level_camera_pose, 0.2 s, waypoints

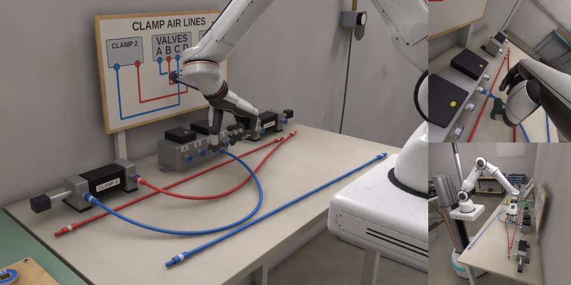R 36 417 1093, -4 100 4, 69 -1 72, 10, tips 24 44 155, 25 90 157, 9 62 104, -14 57 94, -31 55 85. Base. Camera 473, 0 34 94, 100 1 0
R509604523496600504569499572010t500500500i500500500m500500500r500500500l500500500 B500500500

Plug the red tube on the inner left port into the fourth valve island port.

R512598523493599508575500566010i500499500l501500499
